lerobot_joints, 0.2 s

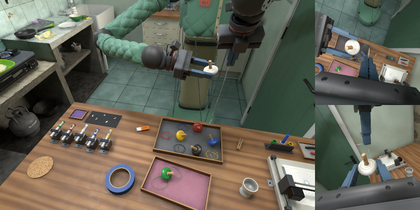R joints 58 44 -58 102 -47 40 -52, 813 -42 364, 10 99 -11, 98 -12 -17, 48. L joints 117 15 -121 76 134 -90 51, 840 12 416, -32 6 -95, -3 100 7, 1. Torso joints 811. Camera 1385 -135 692, -74 -12 -67, -16 99 -1
{"right_j1.pos": 58.2, "right_j2.pos": 43.7, "right_j3.pos": -57.8, "right_j4.pos": 101.6, "right_j5.pos": -47.4, "right_j6.pos": 39.7, "right_j7.pos": -52.4, "right_grip.pos": 44, "left_j1.pos": 117.3, "left_j2.pos": 15.2, "left_j3.pos": -121.4, "left_j4.pos": 76.5, "left_j5.pos": 133.6, "left_j6.pos": -90.2, "left_j7.pos": 50.8, "left_grip.pos": 1, "t1.pos": 811.5}

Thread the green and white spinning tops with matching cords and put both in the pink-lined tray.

{"right_j1.pos": 57.2, "right_j2.pos": 42.6, "right_j3.pos": -56.2, "right_j4.pos": 100.1, "right_j5.pos": -45.3, "right_j6.pos": 43.0, "right_j7.pos": -55.5, "right_grip.pos": 35, "left_j1.pos": 116.8, "left_j2.pos": 15.5, "left_j3.pos": -120.5, "left_j4.pos": 76.9, "left_j5.pos": 131.8, "left_j6.pos": -90.4, "left_j7.pos": 61.5, "left_grip.pos": 5, "t1.pos": 811.9}
